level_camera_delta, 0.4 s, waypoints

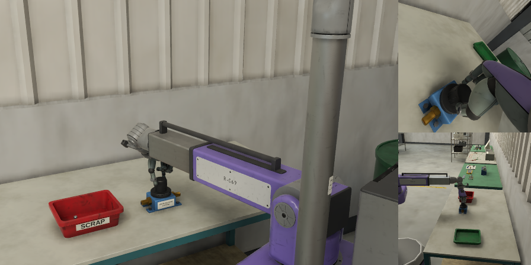R -139 656 1483, 0 100 1, 59 0 81, 22, tips 8 17 121, 18 74 123, 7 33 70, -8 29 65, -17 31 56. Camera 759, 0 31 95, 100 -1 0

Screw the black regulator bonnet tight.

R511439484509489523522t506486501i498517499m499502513r499502509l499501510
